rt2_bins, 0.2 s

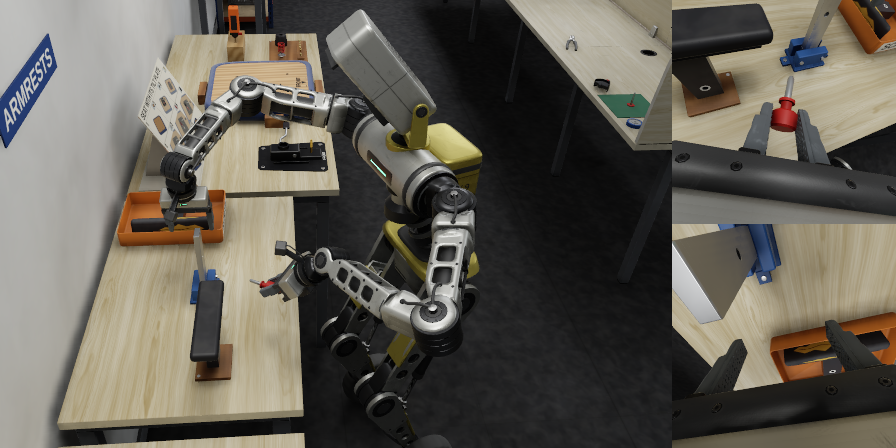R 518 -229 159, -9 -19 -98, 93 -36 -2, 90. L 412 61 154, 48 -57 -67, -77 -64 0, 26. Base. Camera 744 1082 1171, -34 -71 -61, -91 42 2

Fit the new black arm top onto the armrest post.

0 128 167 136 140 122 126 47 128 128 128 128 128 128 255 128 128 128
